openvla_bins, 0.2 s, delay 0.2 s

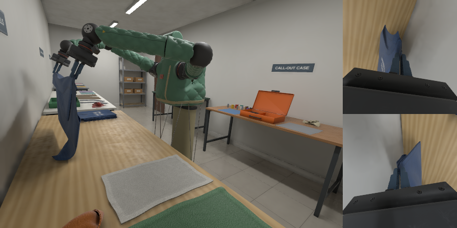R -841 -303 1159, -37 93 -6, 66 31 69, 6. L -433 -170 710, -37 93 -6, -65 -31 -69, 5. Base. Camera 1264, 6 -97 -24

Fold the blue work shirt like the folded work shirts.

141 143 144 127 128 129 14 140 144 144 128 128 129 16 128 128 128
